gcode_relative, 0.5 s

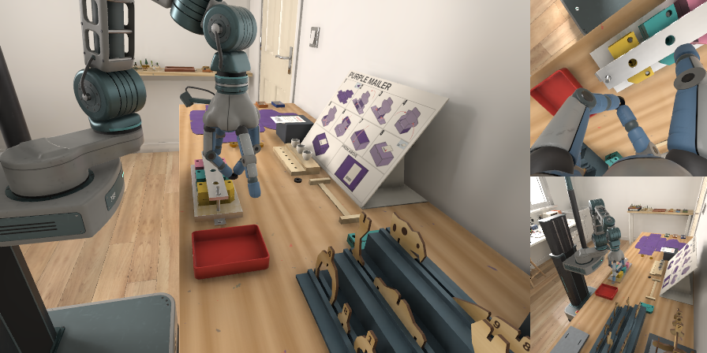R 433 -89 915, 1 0 -100, 97 24 1, 2, tips 0 -11 156, 103 0 153, 0 10 155, -104 0 153. Base. Camera 357 -639 1186, 23 86 -46, 97 -23 5

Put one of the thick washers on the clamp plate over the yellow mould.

G91 G1 X-24.8 Y-1.5 Z-12.3 A0.1 B-0.2 C-2.3 S0.0
M100 (index) -1.3 0.0 0.5
M100 (ring) 4.3 0.0 1.9
